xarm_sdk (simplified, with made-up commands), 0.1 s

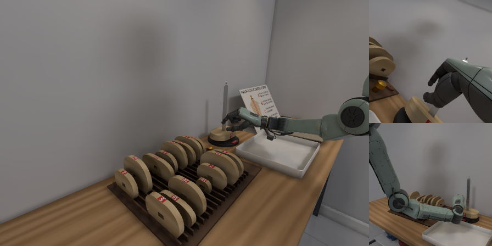R 608 -254 120, 83 9 -55, 53 20 83, 11, tips 19 35 148, 21 78 151, 8 52 90, -13 48 80. Camera 285 552 416, 57 -76 -31, -81 -59 -2
arm.set_servo_cartesian([607.9, -254.2, 120.1, 123.8, 6.8, 100.6])
arm.set_gripper_position(79)
arm.move_thumb(19.3, 35.2, 148.2)
arm.move_index(21.0, 77.7, 150.6)
arm.move_middle(7.6, 52.1, 89.5)
arm.move_ring(-13.4, 48.2, 79.9)

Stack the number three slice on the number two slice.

arm.set_servo_cartesian([623.0, -229.6, 125.9, 128.4, 9.0, 109.3])
arm.set_gripper_position(78)
arm.move_thumb(19.4, 34.7, 148.3)
arm.move_index(20.7, 78.0, 150.2)
arm.move_middle(7.6, 52.2, 89.9)
arm.move_ring(-13.4, 48.2, 80.2)
